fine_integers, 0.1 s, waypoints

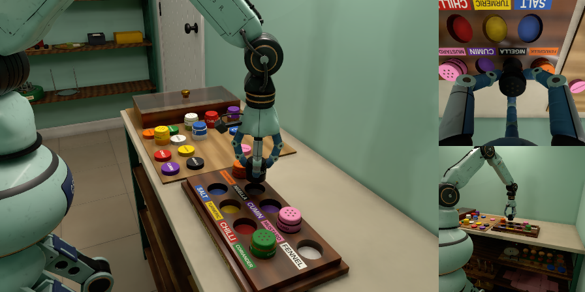R 473 -218 101, 1 0 -100, 50 87 0, 41, tips 0 -27 146, 25 15 146, -25 14 146. Base. Camera 136 -768 494, 36 81 -47, 91 -40 0
47270,-21785,10060,8142,30278,-30,4100,0,-2728,14571,2533,1456,14570,-2524,1428,14576,0,0,0

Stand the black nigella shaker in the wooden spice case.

47322,-21778,8702,8141,30285,-15,2606,0,-730,13705,-3,-3,13196,13,-22,13205,15,8,2
